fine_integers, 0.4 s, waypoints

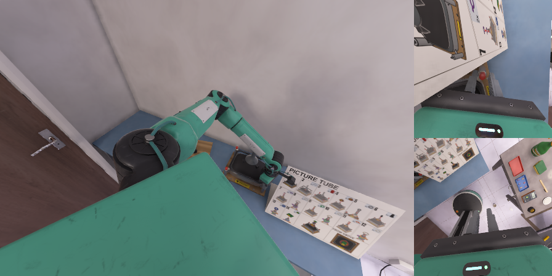R 453 -293 539, 1 0 -100, 17 -99 0, 18. L 548 181 104, 2 -15 -99, -99 -12 0, 26. Base. Head 59 47. Camera 96 67 844, 35 59 -73, 86 -52 0
45300,-29279,53899,31269,2696,115,1793,54763,18133,10353,22765,-20097,1770,2610,0,0,0,10296,8193

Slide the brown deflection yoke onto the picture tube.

45414,-29234,53857,31252,2694,101,1793,54471,18917,16623,23168,-19595,1843,2610,0,0,2,10269,8194
